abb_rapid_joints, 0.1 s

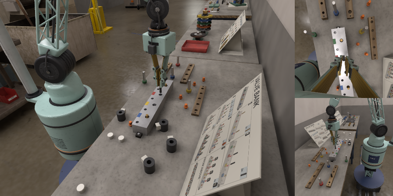R joints 70 17 135 2 28 -56, 208 -458 125, 2 1 -100, -26 -96 -1, 11. Torso joints 37. Base. Camera -501 -730 582, 73 36 -59, 40 -92 -7
MoveAbsJ [69.6,16.5,135.1,2.3,28.3,-56.4], vmax, fine, tool0;
g_MoveTo 10.5;
Set_torso [37.2];
Set_base [0.0,0.0,0.0];

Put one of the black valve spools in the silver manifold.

MoveAbsJ [69.1,16.8,135.4,0.2,27.8,-54.2], vmax, fine, tool0;
g_MoveTo 0.0;
Set_base [0.2,0.0,0.0];
